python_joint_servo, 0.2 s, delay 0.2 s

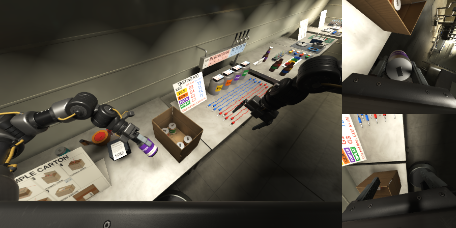R joints 116 61 -120 119 -64 4 14, 475 -368 332, 18 16 -97, -71 -66 -24, 110. L joints 64 49 -72 125 -59 14 139, 359 118 294, -26 -71 -66, -31 -59 75, 57. Torso joints 874. Base. Head 0 50. Camera 128 1 785, 64 0 -77, 0 -100 0
right.servo_j([2.020, 1.067, -2.096, 2.083, -1.122, 0.064, 0.250])
right.gripper.move(0.110)
left.servo_j([1.108, 0.859, -1.255, 2.187, -1.026, 0.251, 2.429])
left.gripper.move(0.057)
torso.move(0.874)
base.move(0.000, 0.000, 0.000)
head.move(0.001, 0.873)

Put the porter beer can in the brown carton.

right.servo_j([2.021, 1.070, -2.096, 2.085, -1.123, 0.066, 0.249])
left.servo_j([1.371, 0.484, -1.343, 1.962, -1.202, 0.103, 2.750])
left.gripper.move(0.051)
head.move(-0.001, 0.873)
